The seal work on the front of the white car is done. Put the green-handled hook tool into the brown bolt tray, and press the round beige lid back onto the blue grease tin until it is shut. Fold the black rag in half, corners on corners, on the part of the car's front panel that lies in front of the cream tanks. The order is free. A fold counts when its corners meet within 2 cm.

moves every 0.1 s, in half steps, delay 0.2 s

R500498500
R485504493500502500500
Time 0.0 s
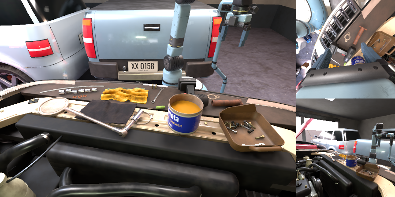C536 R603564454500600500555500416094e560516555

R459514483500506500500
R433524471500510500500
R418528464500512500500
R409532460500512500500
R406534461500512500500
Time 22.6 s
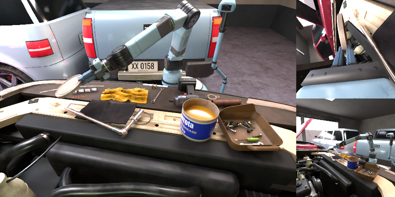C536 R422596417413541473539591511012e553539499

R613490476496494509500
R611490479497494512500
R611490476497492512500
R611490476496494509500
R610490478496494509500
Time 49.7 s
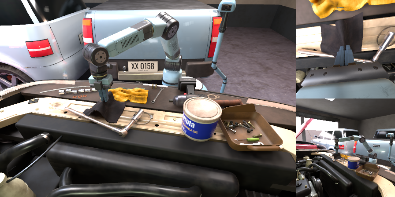C536 R446617411500600500599500487006e524550490

R439448520501504513500
R418478523504506517500
R410502525504506519500
R410516525503504521500
R411516528501504520500
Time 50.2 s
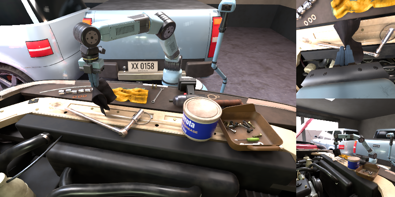C536 R437600414493600501599507485006e519551491

R414518523502504518500
R413520520504502519500
R418520516504500519500e478530483
R418520516504500519500
R423520517502500518500
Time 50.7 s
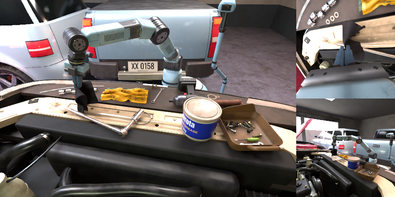C536 R411606421475597505595526482006e511557489

R425518516501500513500
R431516515501500510500
R432518513500500507500
R440518511501500506500
R442520513501500506500
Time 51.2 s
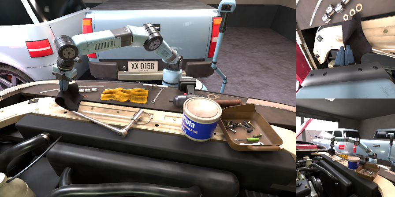C536 R390612425463592508591538482006e502565486

R447522511501500506500
R451522513500500507500
R454524508500500507500
R457524508500500507500
R459528509501500506500
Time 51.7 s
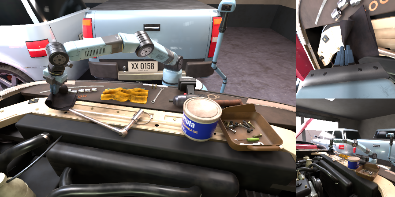C536 R375618428458590509589543483006e491574486

R463526509500500507500
R467528507502500508500
R468526505502500508500
R466528509500500507500
R466528509500500507500
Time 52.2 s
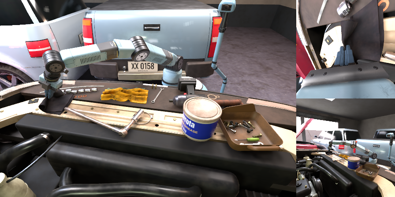C536 R364626430453588509586548483006e484581486

R469526508502500508500
R470528507503500507500
R480518506501500506500
R491506503
R500498500
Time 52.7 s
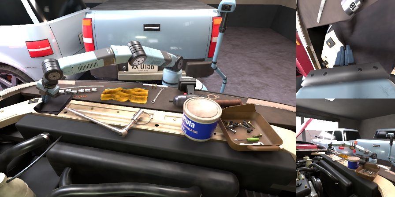C536 R355635432448584511583554484006e480588485

hold
hold
R502496501500500500518
hold
hold
hold
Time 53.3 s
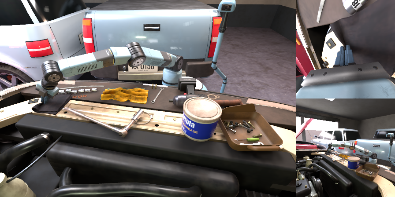C536 R353636432446584511582555484006e479589485

hold
hold
R494498501501500503500
R483494504502500511500e508508488
R475488505504500517500
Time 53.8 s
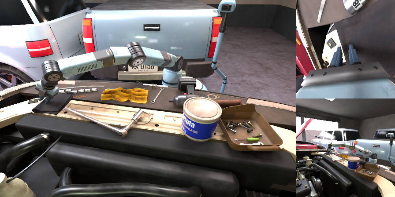C536 R353635432446583511582555484024e479589485

R475478505502500518500
R482464505504500517500
R502448501503500514500
R524432496
R548418493
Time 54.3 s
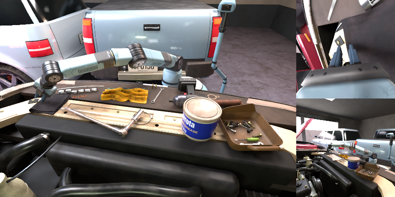C536 R348630433435575513574566486024e481590483

R569420490499500497500
R581428493499500494500
R587440494499500494500
R591452495498500492500e578440498
R585464498498500492500
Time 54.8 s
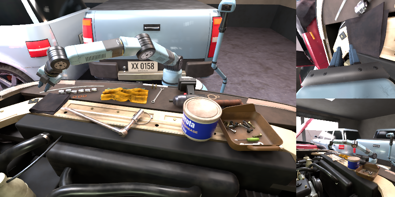C536 R363612431436575513574566485024e493576483

R566474497500500493500
R540482500
hold
R504496500
hold
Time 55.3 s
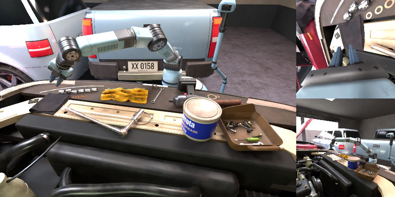C536 R380605430439579512577562485024e509564483

hold
R502502501495510497540
R502508501492520495540
R502512501489528495540
R503512502487532494540
R503514502487532491500
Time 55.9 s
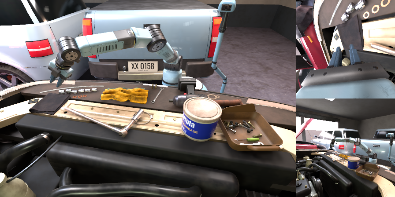C536 R380606430442580514577560478032e507566483

R502516501487534491500
R504514500485534493500
R502516501485534493500
R504512500484534492500
R502516501485534490500
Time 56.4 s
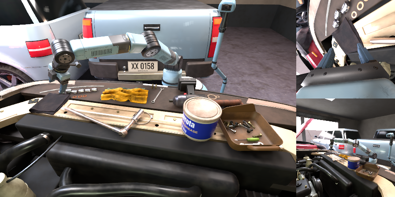C536 R381611430453586520569550448072e500573481

R504512500487534491500
R502516501487534491500
R504514498485534493500
R503512499485534493500
R504514498487532491500
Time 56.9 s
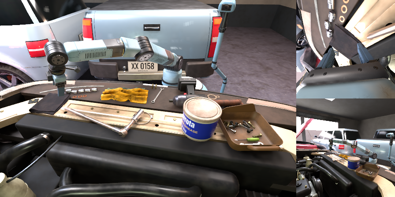C536 R381616430466592521552537423072e490580482

R503514499487532491500
R504514498485532493500
R503516499485534493500
R503514499485534493500
R503516499485532490500
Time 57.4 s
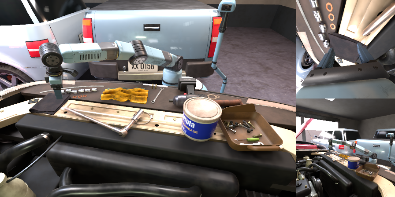C536 R382620429478596517528523407072e482586485

R502516497487532491500
R498518499485534493500
R502520497485532493500
R500516500485532493500
R498520499487532491500
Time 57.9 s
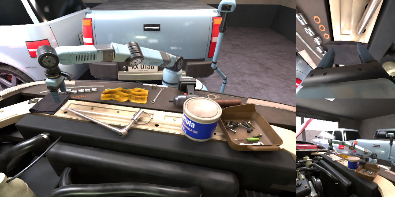C536 R382626428489599510498510400072e476589488

R498522499487532491500
R499520497487528494500e504500498
R498518499489524495500
R498510499494514498500
hold
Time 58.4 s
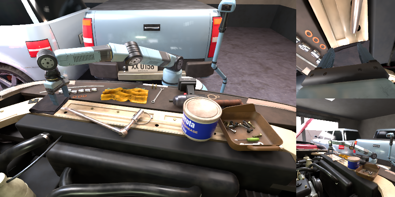C536 R382631428497600500472499404072e475589489

R503498499500500500500
hold
R502498501
R497510501
R497524498
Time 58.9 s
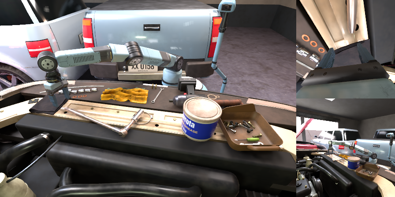C536 R381634428498600497464496407072e475589488

R497526498
R500514500
R501506503
hold
hold
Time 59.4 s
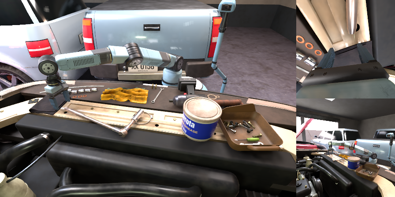C536 R380639427498600497464496407072e475590488

hold
R500502493501494498518
R501500487501488498500
R501502491501490498500
hold
hold
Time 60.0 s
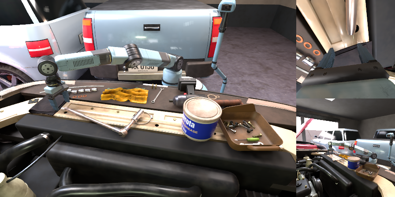C536 R380639426499600497468497405074e474592488

hold
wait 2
R501484498500500500505
R503466499
R503448502499500502500
R506432506497498505500
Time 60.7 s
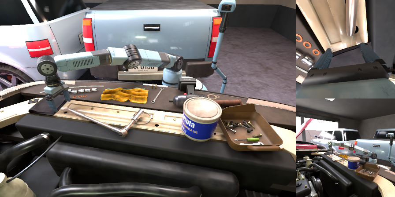C536 R380638425499600497470497405090e472593489

R511416509495496508500
R517406511491496513500
R517404514490496515500
R519408515490496515500e562424504
R513428513492498512500
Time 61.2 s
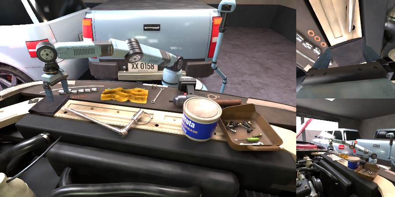C536 R382620427493600493472491404094e477582491

R512446508495498508500
R504472505
R503488502
hold
R502496501
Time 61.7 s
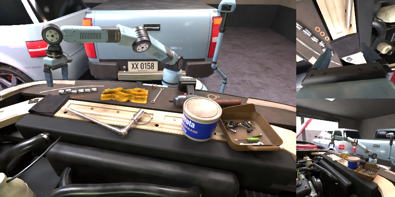C536 R385604429484598487475483405094e488569492

R500502500500500500474
R495524497502504497500
R490550493505506492500
R483578489507508485500
R484588487507510485500
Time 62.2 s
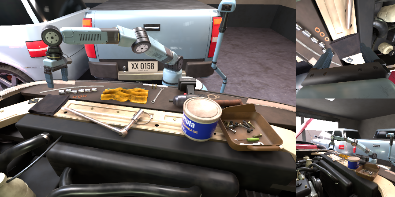C536 R385607429486598488473485405084e487570492

R485588490506510487500
R491578492507508490500
R494564498505504492500
R501548498503502495500
R502522501
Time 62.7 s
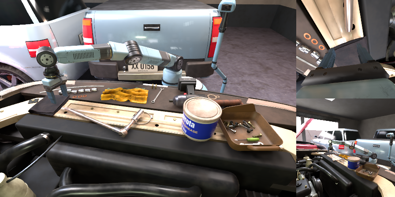C536 R380630426497600495465495407068e474588490

hold
hold
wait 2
R503506507498504499500
R503514509498508499500
R505516508
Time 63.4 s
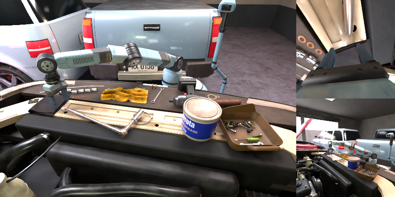C536 R381635426498600496464496407068e473591489

R503512502
hold
hold
R503502502502490501524
R503502502503482499500e502506494
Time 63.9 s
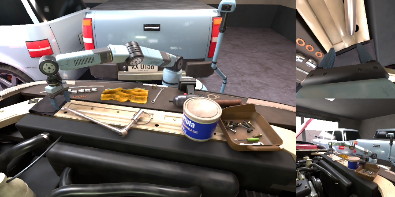C536 R381639427498600496461495408068e476589488

R503500502501486498500
hold
hold
hold
hold
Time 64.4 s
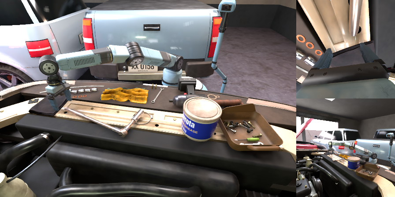C536 R381639427499600496469496405092e476589487

R500484500
R502466501
R503446502499500502500
R506430502497498505500
R511414505495496508500
R517404506491496513500
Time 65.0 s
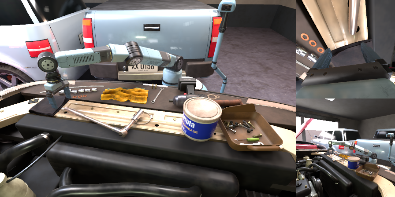C536 R382633427499600496469496405092e475588489

R519400507490496515500
R517406506491496513500
R513424506492496512500e539456506
R511444505495496508500
R506472502
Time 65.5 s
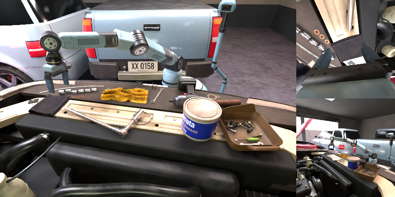C536 R385610428488599489473486405092e485572492

R501488503
hold
hold
hold
hold
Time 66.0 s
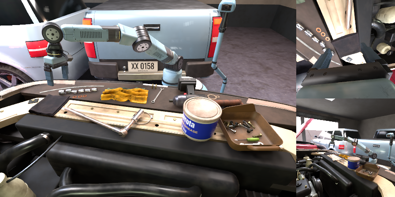C536 R386602429485598486476483405092e488569492

hold
hold
hold
hold
hold
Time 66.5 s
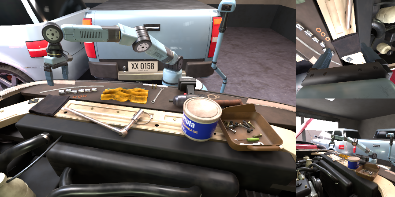C536 R386602429485598486476483405092e488569492

hold
hold
hold
hold
hold
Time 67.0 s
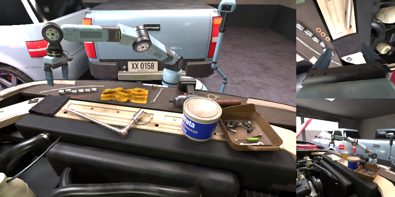C536 R386602429485598486476483405092e488569492

done
